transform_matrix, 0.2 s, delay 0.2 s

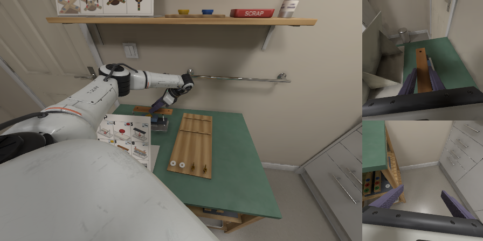R 395 -357 789, 70 12 -71, 17 -99 0, 128. L 446 562 957, -41 62 -67, 83 56 0, 39. Base. Head 42 42. Camera 132 56 1377, 55 50 -67, 67 -74 0
right matrix: 0.697 0.172 0.696 0.395 0.123 -0.985 0.120 -0.357 0.707 0.001 -0.708 0.789; gripper: 0.128
left matrix: -0.376 0.831 -0.411 0.446 0.556 0.556 0.617 0.562 0.741 0.003 -0.671 0.957; gripper: 0.039
base: 0.000 0.000 0.000
head: 0.734 0.733

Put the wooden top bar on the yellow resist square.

left matrix: -0.413 0.790 -0.453 0.426 0.528 0.613 0.588 0.571 0.742 0.004 -0.671 0.947; gripper: 0.030
head: 0.732 0.733
